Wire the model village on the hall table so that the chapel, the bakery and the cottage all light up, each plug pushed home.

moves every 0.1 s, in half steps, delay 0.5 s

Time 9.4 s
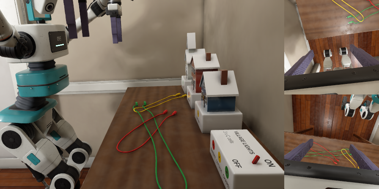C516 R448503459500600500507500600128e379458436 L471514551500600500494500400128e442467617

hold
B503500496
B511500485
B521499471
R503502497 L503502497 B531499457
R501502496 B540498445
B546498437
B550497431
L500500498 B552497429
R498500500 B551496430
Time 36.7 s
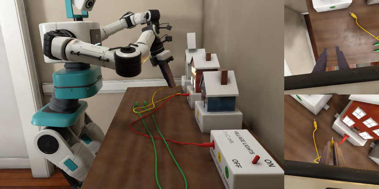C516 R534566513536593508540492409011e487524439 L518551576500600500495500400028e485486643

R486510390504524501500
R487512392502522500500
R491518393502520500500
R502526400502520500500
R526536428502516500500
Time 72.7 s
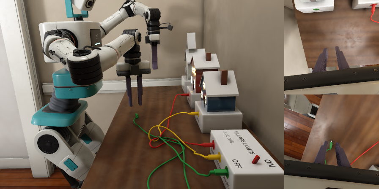C516 R491574477500600499598500521028e460522411 L517551556500600500501500400028e488469623

R500518500
R500528500
R500536500500502500500
R500534500
R500530502
R500522502
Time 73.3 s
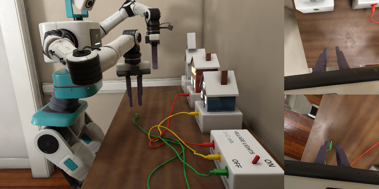C516 R491575478500600500598500521028e460523411 L517551556500600500501500400028e488469624

R500514500
R500508500
hold
hold
R500498500500500500472
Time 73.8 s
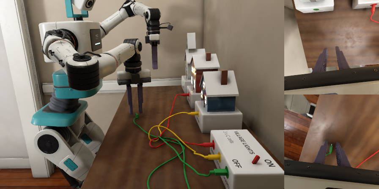C516 R491583478500600500598500520028e459526411 L517551556500600500501500400028e488469624

hold
R500500500
hold
hold
hold
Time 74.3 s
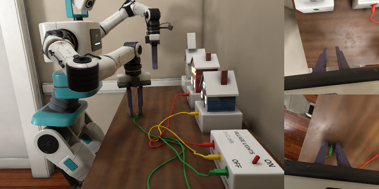C516 R491586478500600500598500520028e458527411 L517551556500600500501500400028e488469624

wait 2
R503476505502504500500 L499498494496500499500
R509452514506510499500 L499496487490500498500
R518440527512526501500 L498494483484500496500
R524436537520542503500 L496494481483500496503
R527444542526550504500 L498494481481500495500
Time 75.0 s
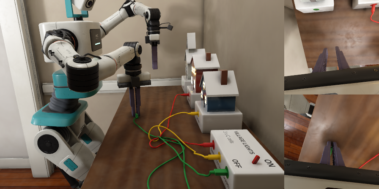C516 R491585478500600500598500520008e458527411 L517551556500600500501500400028e488469624

R528458546528550505500 L496496481480500497500
R531472549525550506500 L496496481480500497500
R533480549526550510500 L498496483481500495500
R532484547528548513500 L500496484481500495500
R530486546527548515500e501506502 L498498483481500495500
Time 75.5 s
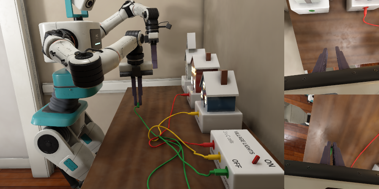C516 R494573483500600509600500500008e461524412 L517550552503599490501490400028e487470628

R530488546527548517500e503508505 L498500483481500495500
R532488547526546519500e506510508 L500498484481500495500
R530490546526544521500 L500498484481500495500
R530492546527544523500 L498500483481500495500
R531492549527544525500 L498502483480500497500
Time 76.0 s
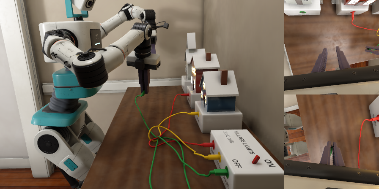C516 R502565496501594533588514455008e463525413 L516548547507596472500472404031e484474636

R533492551528542527500 L500504482480500497500
R534492554528538529500 L500508482481500495500e493518519
R536492554527536531500 L501508480481500495500e494516515
R536494554524534530500 L500512482484500496500
R533494551521528526500 L502516484488500497500
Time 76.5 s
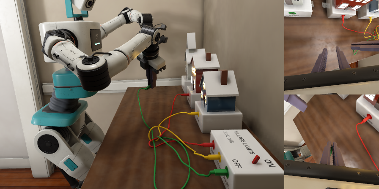C516 R511562509503584555556544430008e465528415 L516548543512588455498455411031e482479643

R527494542516520518500 L503514486
R521496532511514513500 L502510490
R513500515506508508500 L501504494
R503500505
hold
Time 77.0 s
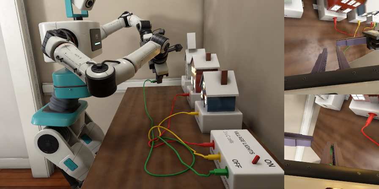C516 R520560524503569573512572431008e470534421 L516550537515579440496440420031e481485647

hold
hold
hold
hold
hold
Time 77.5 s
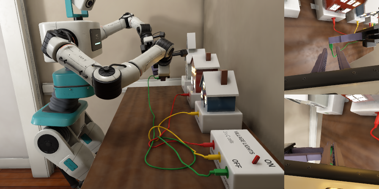C516 R525559532504562578496578438008e472537426 L517553535515577438496438422031e482486647

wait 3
L501506496
L502512492
L503518486
L506522483498500500500
L506520483
L505518487500502500500
L502514490
L502508492
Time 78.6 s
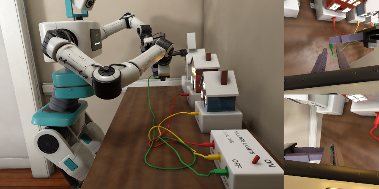C516 R525559531505562578496578438008e472537425 L517554534515577438495438422031e483486646

L501504496
hold
hold
L500500500500500500469
hold
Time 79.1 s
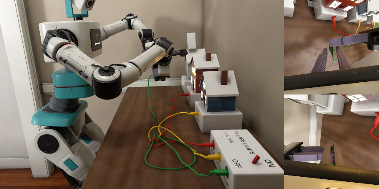C516 R525559531505562578496578438008e472537425 L518559530515577438495438422031e487488642

hold
hold
hold
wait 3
R500500500500500500520
hold
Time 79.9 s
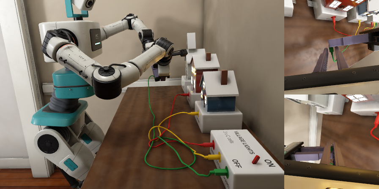C516 R525559531505562578496578438008e472537425 L518560530515577438495438422014e487488641

hold
hold
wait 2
R500494492
R500480475
R500468459 L503500511504500499500
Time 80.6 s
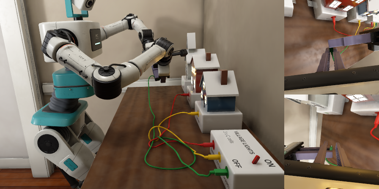C516 R525559531504562578496578438028e472537425 L518560530515577438495438422013e487488641

R498458448 L511504531509500498500
R495460452 L523508559519500498500e485488513
R494470464 L533514586533498498500e486478507
R495482478 L536518599544500496500e490472498
L539522604548500495500e497468485
R500500498 L542530599550500496500e509472473
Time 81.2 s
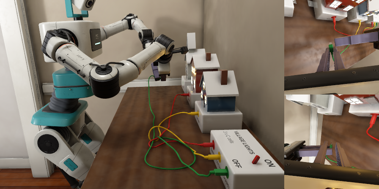C516 R525555526505562578496578438028e470535423 L518560531515577439495439421013e487488641

L548540590548500497500e520478460
L554546567542500498500
L558546533533500498500
L552538506521500497500
R500500500 L542522498
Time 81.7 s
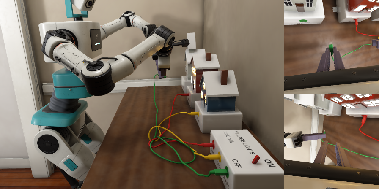C516 R524548518505562578496578438028e467531418 L526564554517592465494466406013e484483643

L527510498
L513504499
hold
hold
hold
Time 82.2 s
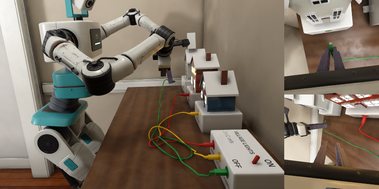C516 R524548518505562578496578438028e467531418 L540575568518598498493499400013e492482629

L502498499
L507498498
L509500498
L511500498500502500500
L513500499
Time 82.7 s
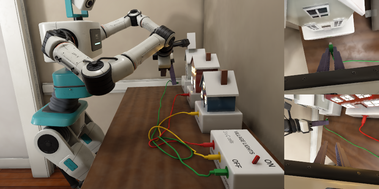C516 R524548518505562578496578438028e467531418 L544576568519598498493500400013e493483628

L511500498
L511500498
L511498498
L511500498
L513500499
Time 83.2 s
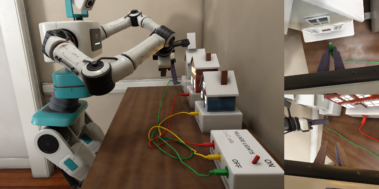C516 R524548518505562578496578438028e467531418 L546576567519598498492500400013e494483627

L513498499
L516498500
L521496499499500494500
L525496498
L526496496
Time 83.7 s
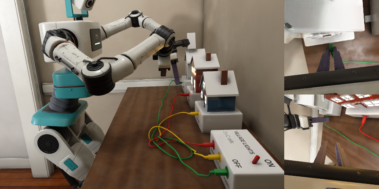C516 R524548518505562578496578438028e467531418 L549576567518598498492500400013e495484626

hold
hold
L509498498499502496500
L502498499499502498515
L500498498498500500500
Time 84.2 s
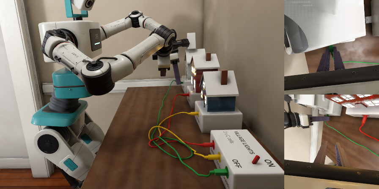C516 R523548518505562578496578438028e467531418 L551576567518598499492500400013e495485624

hold
hold
L498498501
L487484501
L475466502
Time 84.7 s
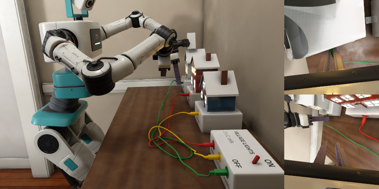C516 R524548518505562578496578438028e467531418 L551576567518598499492500400013e496485625

L458444504e474460521
L443432505500500498500
L433430506
L431434506
L435442507500500500500
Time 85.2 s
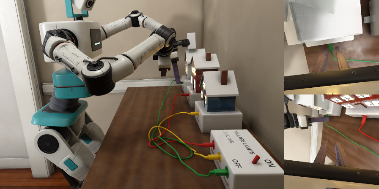C516 R524548518504562578496578438028e467531418 L549573567518598498492500400028e495484625

L441454506
L454466503500500500500e471476516
L468476503
L485488503
L496498501
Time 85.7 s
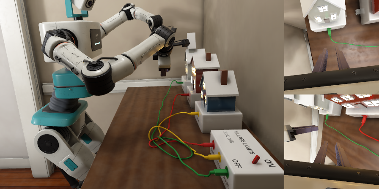C516 R524548518504562578496578438028e467531418 L532556568520598498492500400028e485473633

hold
hold
hold
hold
hold
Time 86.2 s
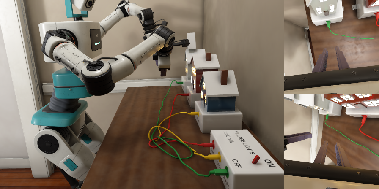C516 R524548518504562578496578438028e467531418 L523548569521598498492499400028e479468638

hold
hold
hold
hold
hold
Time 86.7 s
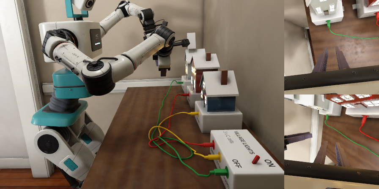C516 R524548518504562578496578438028e467531418 L523549569520598498492499400028e479469638

hold
hold
hold
hold
hold
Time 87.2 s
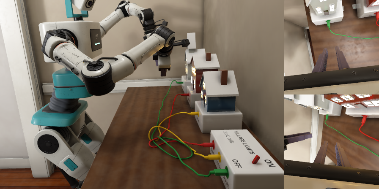C516 R524548518505562578496578438028e467531418 L523549569520598498492499400028e479469638

done
